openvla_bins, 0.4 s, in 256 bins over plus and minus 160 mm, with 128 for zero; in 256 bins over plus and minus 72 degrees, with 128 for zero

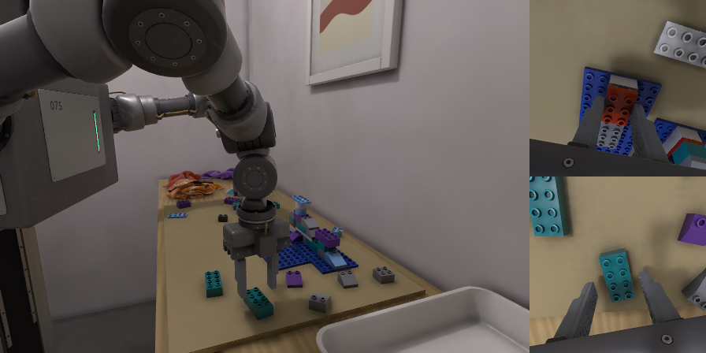R -14 199 529, 0 98 20, 89 -9 45, 50. L -29 127 878, 9 100 1, 91 -8 40, 31. Base. Camera 361, -1 -98 -20

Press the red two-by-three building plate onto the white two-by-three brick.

128 128 128 128 128 128 115 128 135 130 128 128 128 0 128 128 128
